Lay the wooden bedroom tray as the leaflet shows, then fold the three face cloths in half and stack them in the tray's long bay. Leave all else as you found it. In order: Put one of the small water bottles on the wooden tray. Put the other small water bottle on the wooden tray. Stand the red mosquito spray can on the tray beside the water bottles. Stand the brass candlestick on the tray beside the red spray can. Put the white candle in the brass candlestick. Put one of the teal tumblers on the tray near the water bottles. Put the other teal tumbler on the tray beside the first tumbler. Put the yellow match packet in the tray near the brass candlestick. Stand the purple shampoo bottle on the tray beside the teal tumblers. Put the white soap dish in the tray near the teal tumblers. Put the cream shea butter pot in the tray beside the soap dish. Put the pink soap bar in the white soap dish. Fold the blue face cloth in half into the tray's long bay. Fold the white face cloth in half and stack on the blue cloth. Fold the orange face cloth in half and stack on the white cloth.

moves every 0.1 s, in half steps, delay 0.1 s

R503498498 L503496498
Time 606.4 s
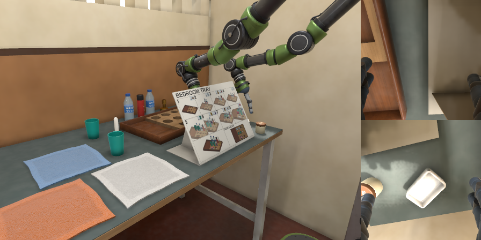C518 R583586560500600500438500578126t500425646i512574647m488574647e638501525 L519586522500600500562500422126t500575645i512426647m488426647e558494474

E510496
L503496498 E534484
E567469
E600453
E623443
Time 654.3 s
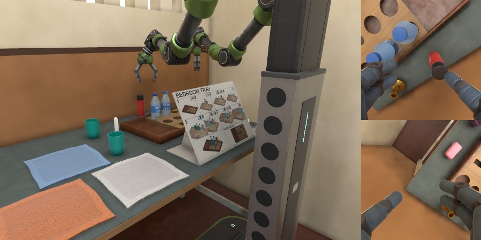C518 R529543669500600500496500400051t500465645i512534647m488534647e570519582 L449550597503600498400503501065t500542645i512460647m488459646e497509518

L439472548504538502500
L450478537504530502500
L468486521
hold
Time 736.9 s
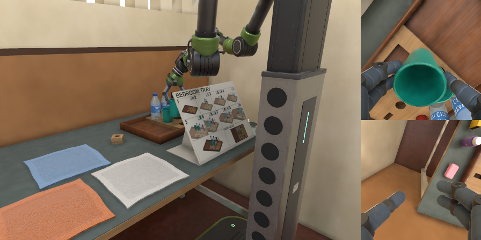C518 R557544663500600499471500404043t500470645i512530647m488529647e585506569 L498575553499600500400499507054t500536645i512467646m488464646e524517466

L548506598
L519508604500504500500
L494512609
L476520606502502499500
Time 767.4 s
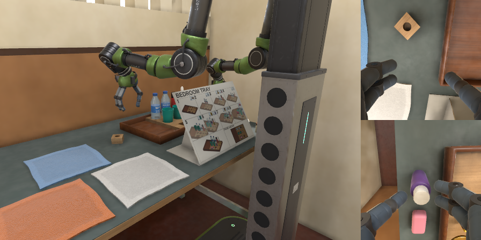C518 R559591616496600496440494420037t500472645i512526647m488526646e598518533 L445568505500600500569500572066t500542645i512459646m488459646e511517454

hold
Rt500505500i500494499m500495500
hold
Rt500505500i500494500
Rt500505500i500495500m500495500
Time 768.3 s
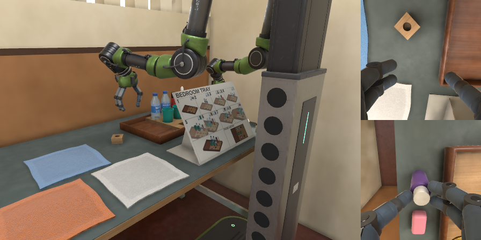C518 R559591616496600496440494420019t500482645i512517647m488518646e598518533 L445568505500600500569500572066t500542645i512459646m488459646e511517454

Rt500501500i500499500m500495500
Rm500495500
Rt500505498i500496498m500498499
Rt500510496i500493497m500495497
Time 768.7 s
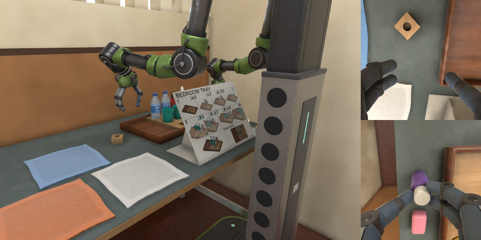C518 R559591616496600496440494420016t500482646i512516647m488514647e598518533 L445568505500600500569500572066t500542645i512459646m488459646e511517454

Rt500509497i500494498m500497498
Rt500508497m500495498
Ri500494498m500494498
Rt500508497i500493498
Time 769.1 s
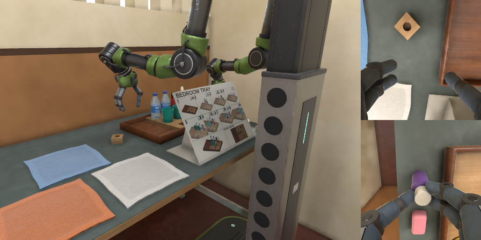C518 R559591616496600496440494420013t500485645i512515646m488515646e598518533 L445568505500600500569500572066t500542645i512459646m488459646e511517454

Rm500493498
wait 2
R502482499t500509497
R500464497i500493498
R497438497i500492497m500493497
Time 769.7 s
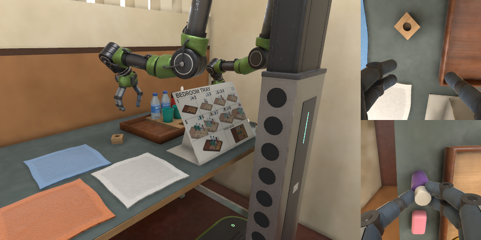C518 R559589616496600496440494420013t500485645i512514646m488515646e599518533 L445568505500600500569500572066t500542645i512459646m488459646e511517454

R496422495500498500500m500492497
R488418489500496500500t500510496i500491497
R478428482500490500500m500492497
R460448474499482498500t500510496
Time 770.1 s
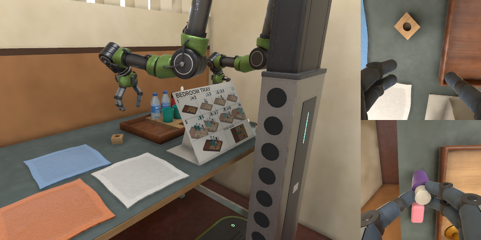C518 R558578615496600496441495419012t500485645i512514646m488514646e599518532 L445568505500600500569500572066t500542645i512459646m488459646e511517454

R445466468499472498500
R431482461499464498500m500491497
R425492456498460501500
R419496453498458501500
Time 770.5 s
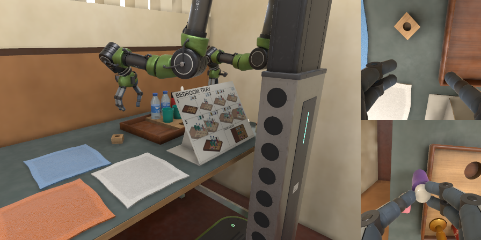C518 R550574610498600495453495412012t500485645i512514646m488514646e598518531 L445568505500600500569500572066t500542645i512459646m488459646e511517454

R418500451498458501500
R418500451498458501500
R419500453498458501500
R419500456498460501500
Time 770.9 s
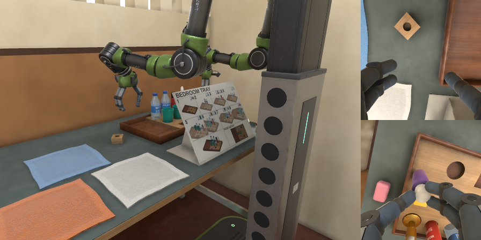C518 R537574603499600494474494404012t500485645i512514646m488514646e597518531 L445568505500600500569500572066t500542645i512459646m488459646e511517454

R418502461498460501500
R423504473498460501500
R428506482498458501500
R434508492500458500500
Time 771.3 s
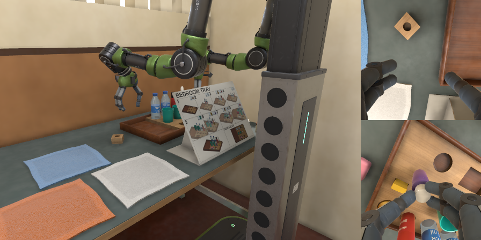C518 R523575597500600493497493400012t500485645i512514646m488514646e593518533 L445568505500600500569500572066t500542645i512459646m488459646e511517454

R438508500500458500500
R441518504500462500500
R445526506498468501500
R461534506
